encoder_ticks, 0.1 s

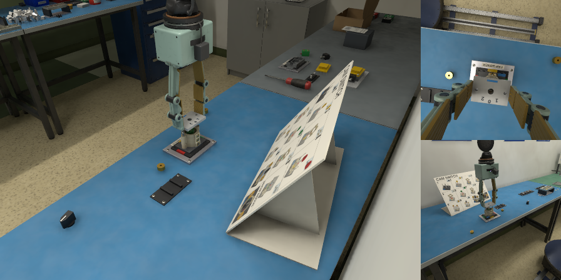R joints -32 36 94 0 50 -119, 715 423 117, 0 1 -100, 50 87 0, 77. Torso joints 46. Base. Camera 865 -277 553, -10 80 -59, 99 12 -1
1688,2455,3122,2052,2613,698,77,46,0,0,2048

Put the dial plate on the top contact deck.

1688,2458,3124,2052,2608,699,72,46,0,0,2048
